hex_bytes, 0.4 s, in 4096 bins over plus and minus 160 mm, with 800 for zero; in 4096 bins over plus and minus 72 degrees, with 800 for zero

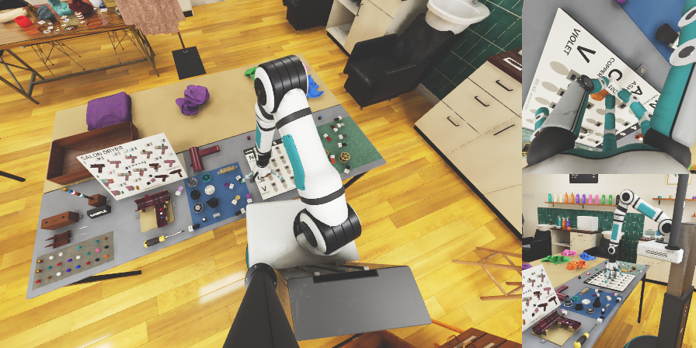R 4 917 424, -2 100 0, -10 -1 99, 23, tips 0 -13 148, 112 -36 129, 12 22 148, -10 18 146, -112 -36 129. Base. Camera 1799, 0 90 43, 100 0 0

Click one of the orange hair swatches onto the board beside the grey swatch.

2799CD7FA7F67F8B50F39800800800800800800800800800800800800800800800800800800
